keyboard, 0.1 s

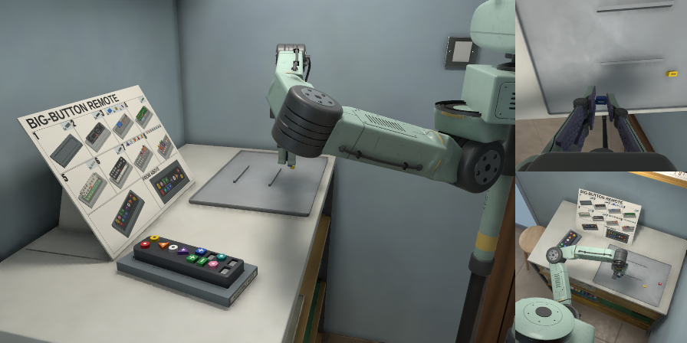R 80 323 1012, 0 100 0, 32 0 95, 18. Camera 419, 0 34 94, 100 0 0

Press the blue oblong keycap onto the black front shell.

> a9 s22 x8
